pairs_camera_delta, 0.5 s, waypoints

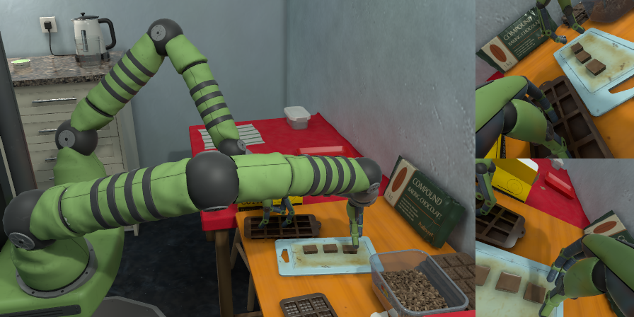R 304 202 1176, 9 92 38, 25 -39 89, 36, tips 15 16 146, 23 66 144, 6 66 143. L 101 188 1317, 4 92 40, -100 3 3, 31, tips 15 -7 146, 15 -72 144, 6 -36 68. Camera 718, -4 -92 -40

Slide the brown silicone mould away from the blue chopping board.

R: position x=-62 y=-35 z=-90 rotation rx=+0.0 ry=+0.0 rz=+0.1 grip=+1 thumb thumb_x=+0 thumb_y=-1 thumb_z=+0 index index_x=+0 index_y=+0 index_z=+0 middle middle_x=+0 middle_y=+0 middle_z=+0 | L: position x=-10 y=-18 z=+42 rotation rx=+0.0 ry=-4.4 rz=-2.3 grip=-15 thumb thumb_x=+0 thumb_y=-10 thumb_z=+1 index index_x=+1 index_y=+10 index_z=-2 middle middle_x=+0 middle_y=-1 middle_z=-1
